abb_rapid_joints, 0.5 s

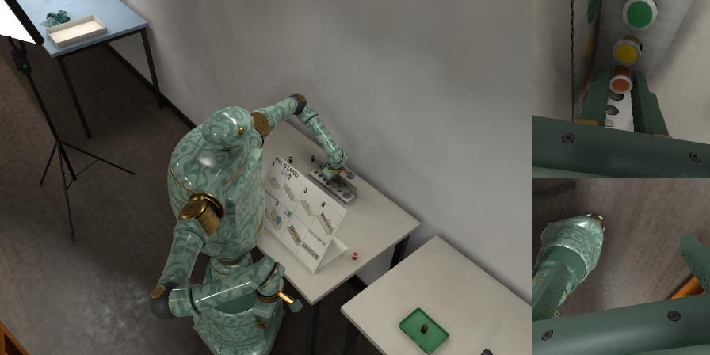R joints 117 84 -89 110 158 -145 85, 352 -448 371, 0 0 -100, 0 -100 0, 110. L joints 48 76 -76 107 91 -95 35, 316 463 39, -15 24 -96, -52 -85 -13, 22. Torso joints 415. Base. Camera 601 -1051 1541, -27 67 -70, 94 34 -3
T_ROB_R: MoveAbsJ [116.7,83.5,-89.3,109.6,158.1,-144.5,85.4], vmax, fine, tool0;
T_ROB_R: g_MoveTo 110.0;
T_ROB_L: MoveAbsJ [47.8,75.5,-76.4,107.1,90.8,-94.7,35.3], vmax, fine, tool0;
T_ROB_L: g_MoveTo 22.0;
Set_torso [414.9];
Set_base [0.0,0.0,0.0];

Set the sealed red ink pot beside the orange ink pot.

T_ROB_L: MoveAbsJ [48.3,75.8,-76.2,108.3,91.6,-96.0,36.3], vmax, fine, tool0;
T_ROB_L: g_MoveTo 37.0;
